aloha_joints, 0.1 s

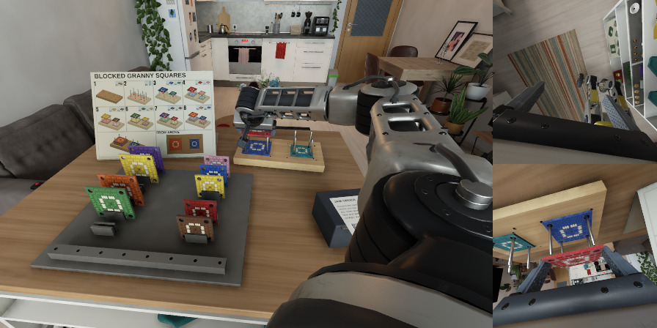R joints 91 79 -101 82 -134 66 80, 479 -648 111, 32 -63 -70, 89 45 0, 97. L joints 115 83 -84 127 -68 112 -132, 290 330 241, 0 0 -100, 0 -100 0, 110. Torso joints 406. Base. Head -53 34. Camera 93 -71 448, 49 -66 -56, -80 -60 0
[2.001, 1.448, -1.469, 2.215, -1.192, 1.952, -2.297, 1.00, 1.582, 1.372, -1.757, 1.423, -2.332, 1.153, 1.393, 0.88, 0.406, 0.000, 0.000, 0.000, -0.932, 0.596]

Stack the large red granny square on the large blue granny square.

[2.000, 1.449, -1.470, 2.216, -1.194, 1.950, -2.297, 1.00, 1.600, 1.365, -1.808, 1.417, -2.333, 1.129, 1.416, 0.79, 0.407, 0.000, 0.000, 0.000, -0.930, 0.595]
